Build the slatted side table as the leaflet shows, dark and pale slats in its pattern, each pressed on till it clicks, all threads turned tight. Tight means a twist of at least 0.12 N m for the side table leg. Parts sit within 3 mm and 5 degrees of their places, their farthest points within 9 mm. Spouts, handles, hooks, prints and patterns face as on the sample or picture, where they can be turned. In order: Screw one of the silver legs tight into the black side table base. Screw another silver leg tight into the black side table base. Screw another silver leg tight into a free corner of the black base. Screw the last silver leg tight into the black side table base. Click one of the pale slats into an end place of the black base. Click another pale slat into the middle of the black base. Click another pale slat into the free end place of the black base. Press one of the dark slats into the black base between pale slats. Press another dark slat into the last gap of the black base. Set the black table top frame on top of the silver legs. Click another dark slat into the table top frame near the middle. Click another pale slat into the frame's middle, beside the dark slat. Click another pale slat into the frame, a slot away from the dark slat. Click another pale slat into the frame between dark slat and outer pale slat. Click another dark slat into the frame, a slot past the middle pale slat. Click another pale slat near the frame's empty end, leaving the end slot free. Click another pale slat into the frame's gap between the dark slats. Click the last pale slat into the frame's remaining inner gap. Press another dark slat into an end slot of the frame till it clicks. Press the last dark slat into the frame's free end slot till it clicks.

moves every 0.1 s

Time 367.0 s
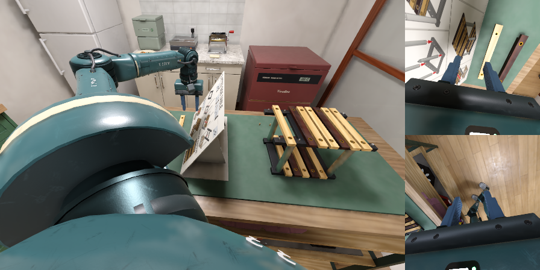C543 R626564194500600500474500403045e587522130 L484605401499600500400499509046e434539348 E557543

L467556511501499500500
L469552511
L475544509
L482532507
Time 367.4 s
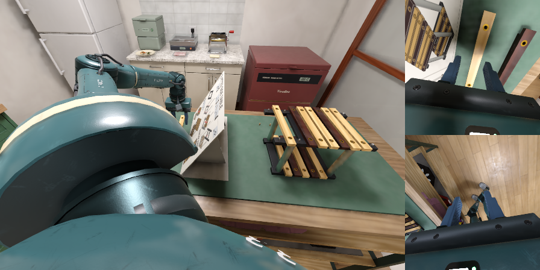C543 R626564194500600500474500403045e587522130 L471627406499600500400499509046e435541348 E557543

L491517503
hold
hold
hold
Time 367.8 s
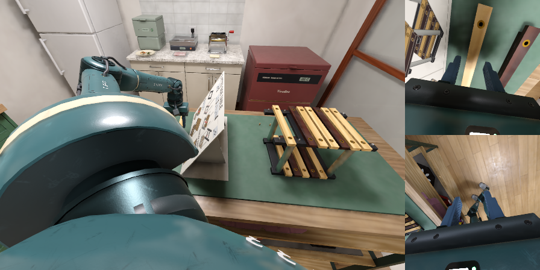C543 R626564194500600500474500403045e587522130 L469631406499600500400499509046e436542349 E557543

hold
hold
L500507500500500500488
L500514500
L500517500
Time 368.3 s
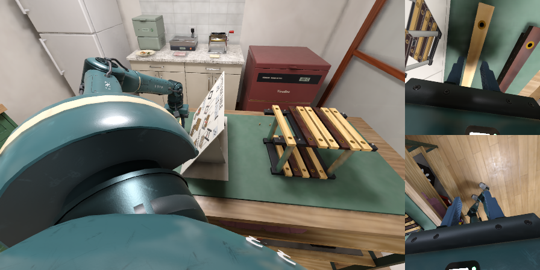C543 R626564194500600500474500403045e587522130 L469635406498600500400498509034e437543349 E557543

L500514500
L500508500
hold
hold
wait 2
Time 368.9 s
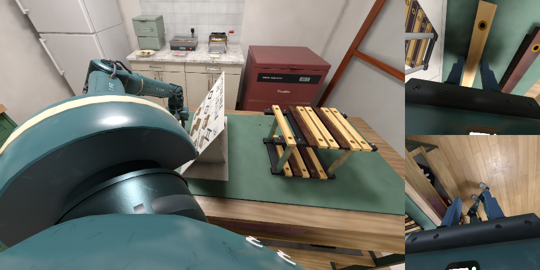C543 R626564194500600500474500403045e587522130 L469638406499600500400498509034e438544350 E557543

L500500500500500500466
hold
hold
hold
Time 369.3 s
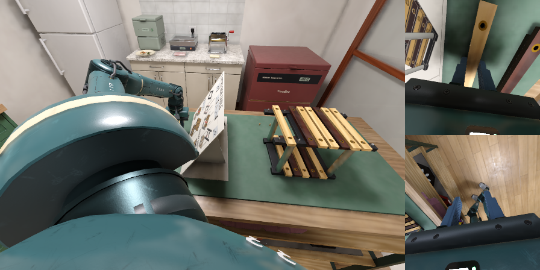C543 R626564194500600500474500403045e587522130 L469638406499600500400499509023e438544350 E557543

hold
hold
L503484498
L506467495
L515454488
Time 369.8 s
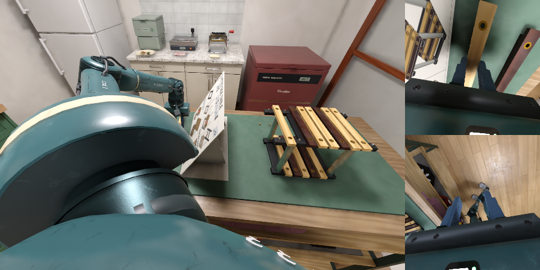C543 R626564194500600500474500403045e587522130 L471629405498600501400498509023e436542348 E557543

L524449481499500500500
L529446477
L530447476
L532447476
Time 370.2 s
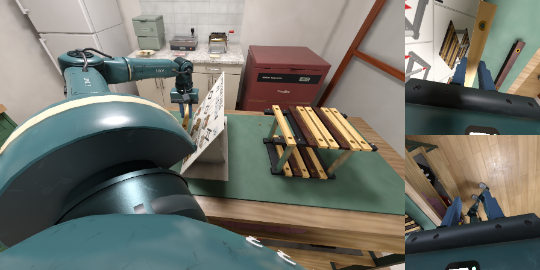C543 R626564194500600500474500403045e587522130 L483606396498600501400498509023e430538345 E557543

L532447477
L534447478
L534448480500501500500
L534448480
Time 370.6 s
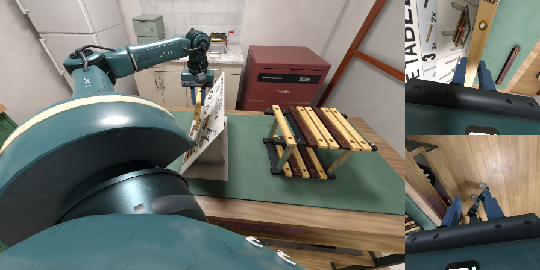C543 R626564194500600500474500403045e587522130 L497584387499600501400499509023e433538347 E557543

L533448481
L533452481
L535459482e535498514
Re500498501 L543475480e539496514
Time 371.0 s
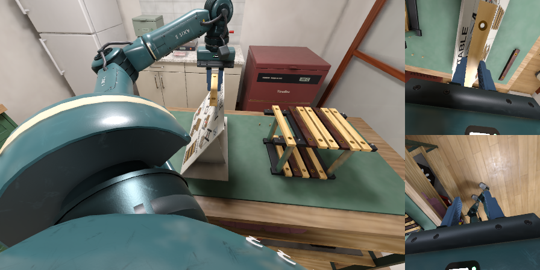C543 R626565194500600500474500403045e587523130 L512566378499600501400499509023e445539353 E557543

L552490477499501500500
L557504477
L560511478
Re500500500 L560518480e547499505
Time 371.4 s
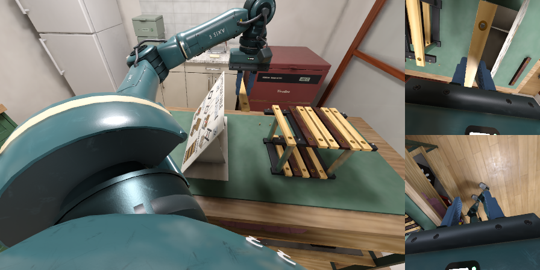C543 R626564194500600500474500403045e587522130 L536567369499600500400499510023e465538357 E557543

L561520482e547497501
L560520485
L561521487
L562521489
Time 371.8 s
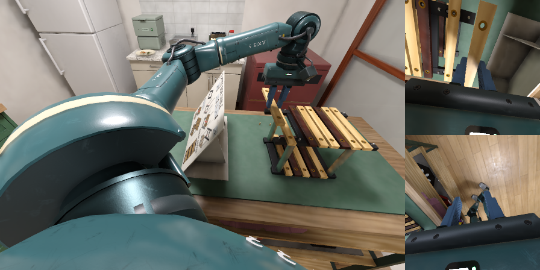C543 R626564194500600500474500403045e587522130 L561575362498600500400498510023e487538356 E557543

L560520491501501499500
L549517494
L535513497
L518507500
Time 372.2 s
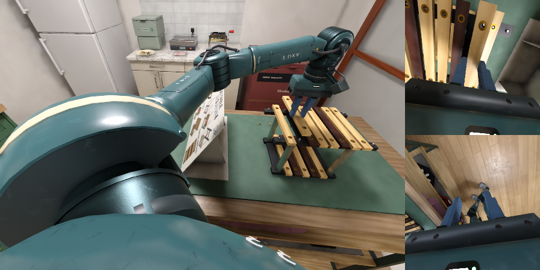C543 R626564194500600500474500403045e587522130 L580582359499600500401499511023e506539350 E557543

L506502501
L500500501500500500500
hold
hold
L499508500
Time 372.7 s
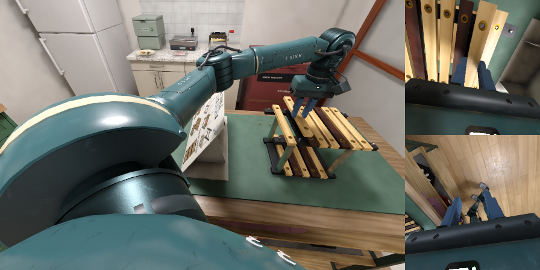C543 R626564194500600500474500403045e587522130 L580582359499600500401499511023e508539349 E557543

L499516499
L499518500
L500513500
L500510500
